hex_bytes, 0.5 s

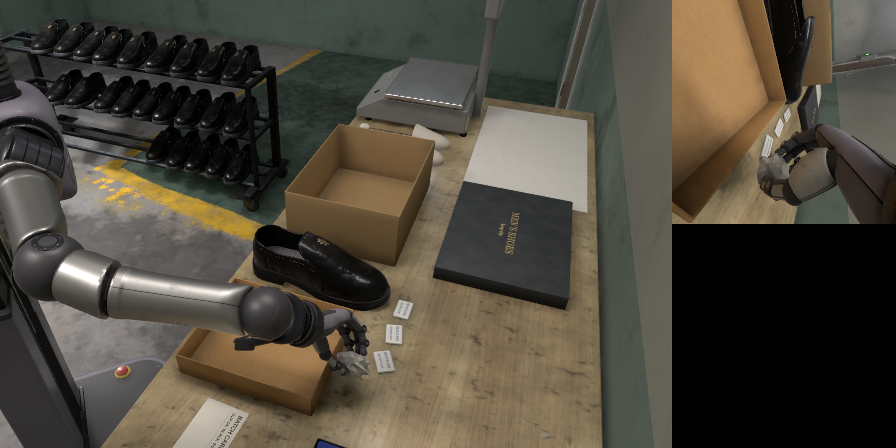R 24 679 552, 45 87 -20, 42 -1 91, 29, tips 13 17 104, 18 58 105, 3 60 105, -10 53 102. Camera 750, 1 60 80, 100 -1 0

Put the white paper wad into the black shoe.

A5FB4A43B7BD91877CA98800800800800800800800800800800800800
